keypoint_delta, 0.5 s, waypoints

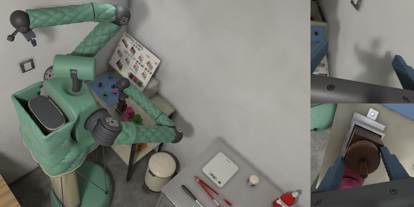R -17 1591 1308, 0 100 0, 18 0 98, 61. L -549 964 1192, -19 83 53, -68 -50 54, 110. Base. Camera 1713, 11 76 64, 99 -15 0

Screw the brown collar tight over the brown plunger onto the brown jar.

R500499502549501506451501493 L500500500 B500500500
